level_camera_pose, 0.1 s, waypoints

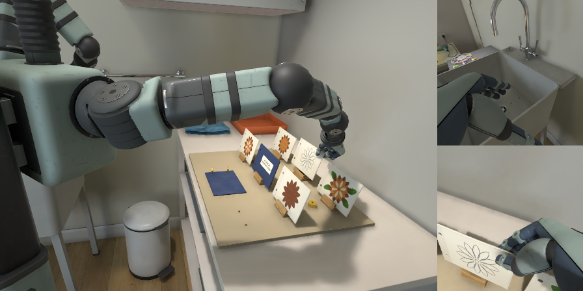R 354 342 794, -30 77 57, 95 23 20, 0, tips 13 32 104, 20 43 105, 5 43 105, -8 34 52. L -534 208 1021, -2 77 64, 100 0 3, 81, tips 13 10 103, 18 -89 104, 3 -89 105, -11 -90 102. Base. Camera 472, 2 38 92, 100 -4 0
R588586449470577557595523520000t500500500i500500500m500500500r500500500 L366552505498577564600500503081t500500500i500500500m500500500r500500500 B500500500

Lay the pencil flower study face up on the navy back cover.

R588581449471576558596522519000t501508497i499495498m500495498r500500498
